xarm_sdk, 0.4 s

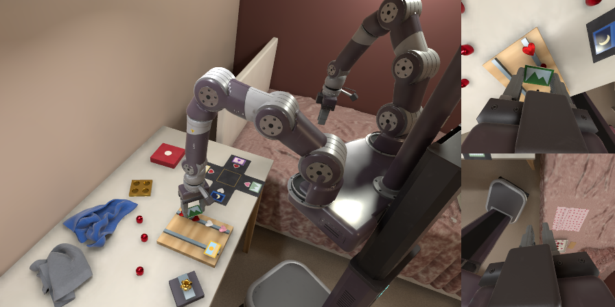R 346 -238 1035, 0 0 -100, 66 -75 0, 20. L 365 369 840, 0 1 -100, -17 -98 -1, 55. Base. Camera -216 736 1676, 58 -51 -63, -60 -79 9
right.set_servo_cartesian([345.7, -238.2, 1035.4, -179.8, 0.2, 41.6])
right.set_gripper_position(177)
left.set_servo_cartesian([365.0, 369.4, 840.2, -179.6, 0.0, -10.0])
left.set_gripper_position(500)
base.move(0.0, 0.0, 0.0)

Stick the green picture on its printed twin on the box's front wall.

right.set_servo_cartesian([345.7, -238.1, 1035.6, -179.8, 0.1, 41.6])
left.set_servo_cartesian([371.7, 255.4, 838.7, -180.0, 0.1, -59.1])
left.set_gripper_position(474)
base.move(0.0, 0.1, 0.0)
